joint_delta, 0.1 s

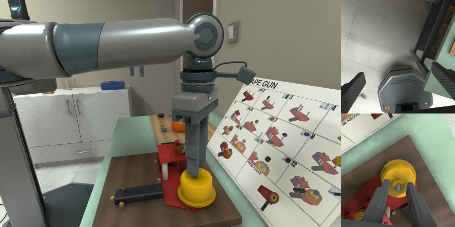R joints 124 103 -116 73 -99 94 39, 302 -857 108, 0 0 -100, -92 -38 0, 33. L joints 97 14 -85 92 -83 96 -101, 590 -12 240, 0 0 -100, 0 -100 0, 128. Torso joints 687. Base. Camera 57 -1098 334, 57 77 -30, 80 -60 -3

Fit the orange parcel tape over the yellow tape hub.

R498495531529498535489500 B500500500
